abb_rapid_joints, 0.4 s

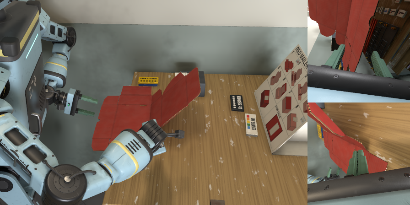R joints 65 42 -72 93 96 -51 25, 480 -96 111, 11 70 -70, 26 -70 -66, 0. L joints 39 58 -122 128 -66 -89 28, 227 245 21, 95 -10 -31, -31 1 -95, 62. Torso joints 518. Base. Camera 412 -1010 917, 6 82 -58, 100 -8 -1
T_ROB_R: MoveAbsJ [64.6,41.8,-71.5,93.4,95.9,-51.0,24.6], vmax, fine, tool0;
T_ROB_R: g_MoveTo 0.0;
T_ROB_L: MoveAbsJ [39.3,58.4,-122.2,127.9,-65.9,-89.4,28.1], vmax, fine, tool0;
T_ROB_L: g_MoveTo 62.4;
Set_torso [518.5];
Set_base [0.0,0.0,0.0];

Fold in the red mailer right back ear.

T_ROB_R: MoveAbsJ [64.7,41.6,-71.5,93.4,95.9,-51.0,25.3], vmax, fine, tool0;
T_ROB_R: g_MoveTo 5.0;
T_ROB_L: MoveAbsJ [45.6,56.7,-118.8,123.3,-56.6,-81.9,28.5], vmax, fine, tool0;
T_ROB_L: g_MoveTo 22.4;
